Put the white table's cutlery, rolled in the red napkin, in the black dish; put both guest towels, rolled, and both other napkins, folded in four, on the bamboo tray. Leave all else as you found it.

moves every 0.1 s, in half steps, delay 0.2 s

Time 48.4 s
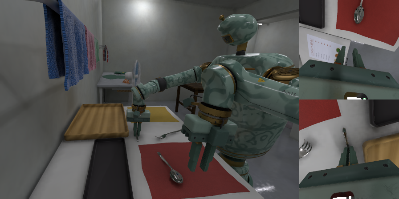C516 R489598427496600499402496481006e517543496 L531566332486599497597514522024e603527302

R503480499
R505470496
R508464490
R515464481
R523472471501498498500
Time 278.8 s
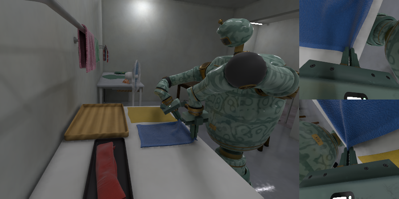C516 R553593470559579482425562523004e535547551 L557592421508599509597490522004e561507351

R501500503500500500528 L500498500500500500528
hold
hold
R501498498
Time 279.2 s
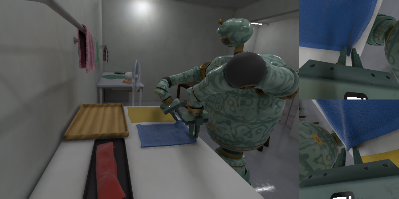C516 R553593470559579482425562523032e535547551 L557592421508599509597490522032e561507351

hold
hold
hold
R497490501502496505500 L502492501499500502500
R493480501502492513500 L504486502
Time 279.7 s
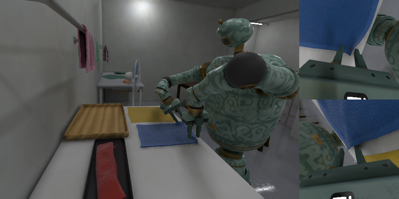C516 R553593470559579482425562523032e535547551 L557592421508599509597490522032e561507351

R491474500504486518500 L504482505498500504500
R493474496504482523500 L503480506497500505500
R497478494502482526500 L503482506497500505500
R500484491502482526500 L505486507497500505500
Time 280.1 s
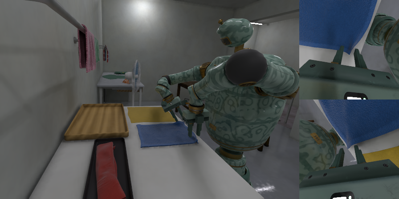C516 R551589470552585488417553518032e532543548 L558589422506600508597492523032e560503352

R505492487499482527500 L505490507497500505500
R508496486499480527500 L505494507497500505500
R509496487499480527500 L504496509
R510496485497482526500 L502494508498500504500
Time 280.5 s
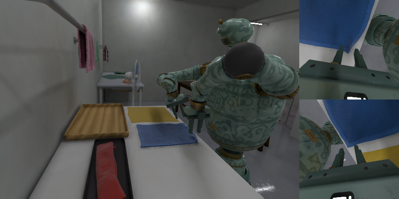C516 R551586467535594494407535506032e528540542 L559586423502600505597496523032e559500355

R508496486497482526500 L503494506497500505500
R508494486499482527500 L505496507499500506500
R509494484499482527500 L505496507500500504500
R509496484498482524500 L503496506498500504500
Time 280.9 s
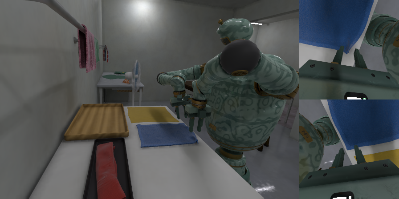C516 R553585464516599496402516491032e525537535 L559585425499600504597500523032e558498358

R507496488498484520500e492498468 L503496506498500504500
R507496492500490513500
R505498496498494508500 L502498501499500502500
hold
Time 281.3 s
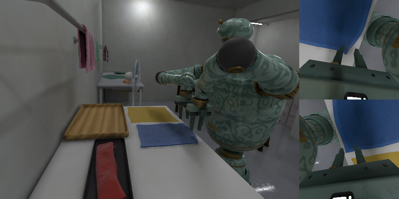C516 R554585462500600496402499479032e523536528 L560585426496600503597503523032e558497360

R502500501500500500500
R500498500
R500498500
R502502501500500500497 L502500501500500500497
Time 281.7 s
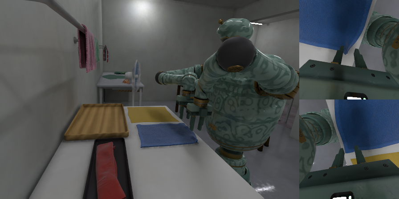C516 R555585461497600495403496478032e523536528 L560585426496600502597504523032e557497361

R504512500 L503510504
R505524498502500501500 L503524504
R506536497 L504536505498500499500
R507542495502500501500 L505542507
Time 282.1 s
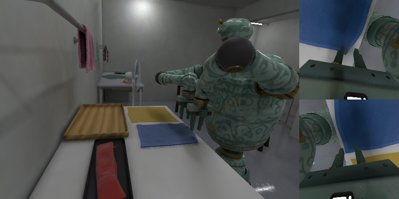C516 R555586461497600496403496478032e523538527 L560586427496600502597504523029e556499362

R508540498 L504540505
R504532500502500501500 L503530504499500502500
R503522499 L502518501
R503512499e505518503 L502510501
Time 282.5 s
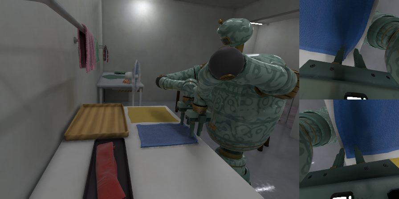C516 R556595460497600497403496478029e525544526 L561595428496600501597503523029e553505365

R502504501
hold
hold
R502502501500500500497 L500502500498500499497
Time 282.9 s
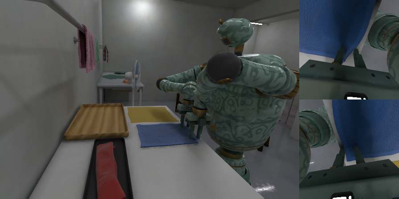C516 R557597460496600498403496477029e525546526 L561597428496600501597504523029e553506365

hold
R500502500500500500497 L500500500500500500497
hold
R500502500500500500497 L500502500500500500497
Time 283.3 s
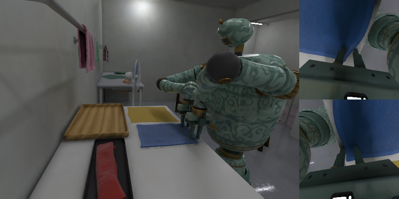C516 R557597460496600498403496477024e525546526 L561597428496600500597504523024e553506366

hold
R500502500500500500497 L501500498500500500497
hold
R500502500500500500497 L500502500500500500497
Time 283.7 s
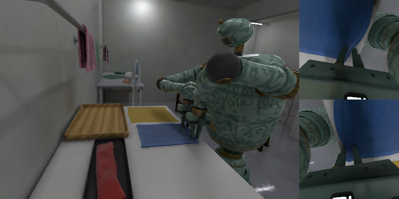C516 R557597460496600498403496477019e525546526 L561597428496600501597504523018e553506365

hold
R502502501498500499497 L502500501500500500497
hold
R502502501501500498497 L500502500501500498497
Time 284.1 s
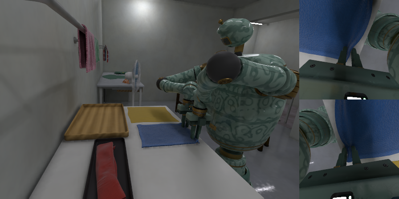C516 R557597460496600498403496477013e525547526 L561597428496600501597504523014e553506366

hold
R500502500500500500497 L500500500500500500500
hold
hold
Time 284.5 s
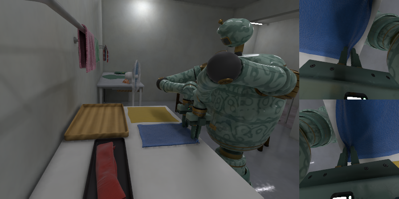C516 R557597460497600498403497477007e525546526 L561597428496600501597503523012e553506365

hold
R500500500501500494500 L501498498501500494500
R500496500502500488500 L500496500502500488500
R497492501504500480500 L498492499504500480500
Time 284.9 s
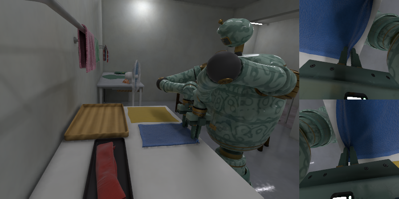C516 R557597460499600498403498477007e525546527 L561597428498600501597502523012e553506365

R497488501507500474497 L498486499505500473497
R496486500506502472500 L498486499506500472500
R496486498506500472500 L498486499506500472500
R496488500506500472500 L496490498506500472500
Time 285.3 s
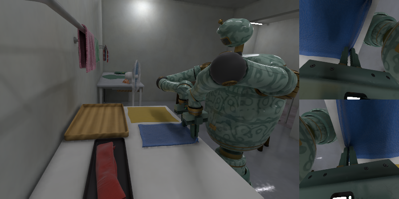C516 R556595460516599502404516478004e525545528 L560594428515599505596484522009e555507360

R494490499505500473500 L496492500505500473500
R492494498506500472508 L494494499505500473500
R492496498506500472500e501508494 L494496499506500472500
R492496498506500472500 L493496496506500472497
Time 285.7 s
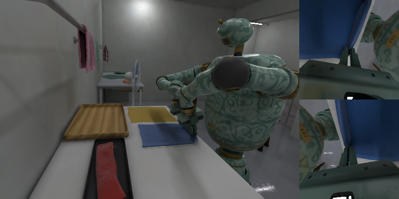C516 R554593460537593507410537479005e525544528 L559592428536593510591463521008e556511358

R493498501505500473500 L495498497506500472500
R493502501505500473500 L494502499505500473500
R492504498506500472500 L494504499505500473500
R492506498506500472500 L492504498506500472500
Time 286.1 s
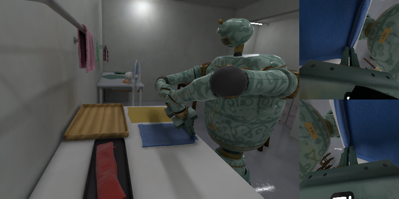C516 R553592459555583510419556482005e525545526 L557592427554583514581444518005e555517359

R491506500507500474500 L492506498505500473508
R493504501504500480500 L495506497504500480500e497538510
R496502500503500486500 L496504498503500486500
R500502500502500492500 L499502497502500492500e501522503
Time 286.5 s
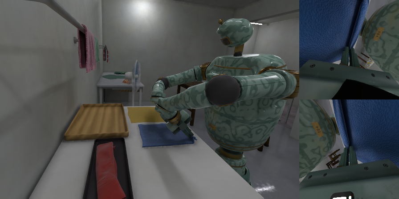C516 R550593459570570514432572484005e525546522 L556593427569570518568428515005e554524362

R500500500 Le502510501
hold
hold
hold
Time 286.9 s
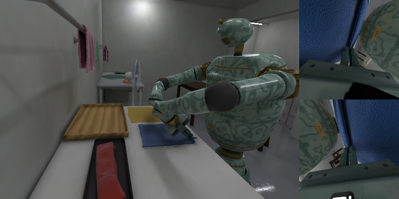C516 R550594459573567514435574485005e525546521 L555593427572567519565426515005e554527362

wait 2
R496498500500500509500 L496498500497500510500
R489498499497500519500 L489498499495500518500
R486498497495500522500 L489498496495500522500
R488500498496500520500 L489500496496500520500
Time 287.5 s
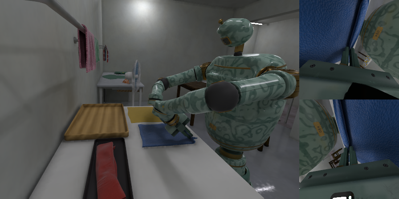C516 R549594459570571514431571485005e525545522 L554593427568571518569429516005e554525361

R492500498497500514500 L492498498497500514500
hold
hold
hold
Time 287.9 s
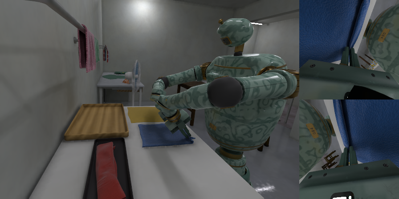C516 R547594458560579511423561483005e524545523 L552593426559579516577439518005e555523360

hold
hold
R502500501
L500500500
hold
hold
R502500501500500500515 L502500501500500500515
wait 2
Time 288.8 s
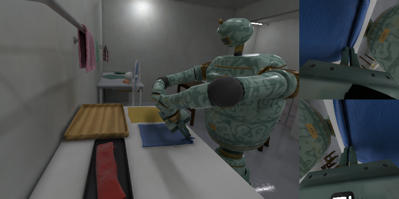C516 R547594458560579511423561483005e524545524 L552593426559579516577439518005e555523360

R500500500
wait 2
R498500499499498506500 L498500499499502506500
R496500498498500512500 L496500498497502514500
R494500499496500520500 L494498499496500520500
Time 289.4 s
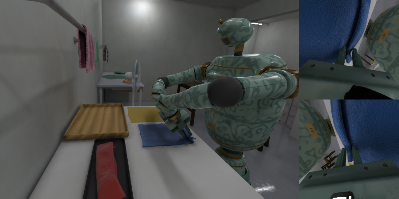C516 R547594458560579512423561482020e524544524 L552593426559579516577439518020e555523360

R494498499495500527500e502502513 L494498499495500527500
R492498498494500528500 L492498498494500528500
R492498498493500530500 L492500498494500528500
R490500497493500530500 L490500497494500528500
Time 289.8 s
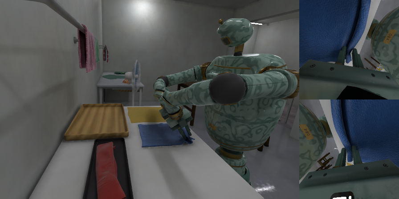C516 R546594458546588509414547480020e525544526 L551593426545588512586453519020e556519357

R489500499494500528500 L490500497493500530500
R489502499494500528500 L489500499493500530500
R488502498495500529500 L489502499494500528500
R486502497495500529500 L486502497494500528500
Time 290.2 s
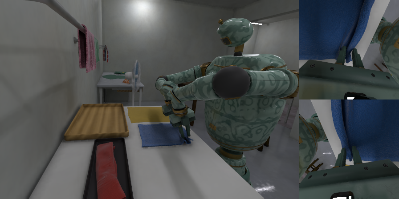C516 R543594457526597504406526478020e525544528 L549594425524597507594475522020e556514357

R482500495494500528500 L482502495494500528500
R481496497493500526500 L480496496495500527500
R483490498495500522500 L483490498495500522500
R492480498497500519500 L492482498497500519500
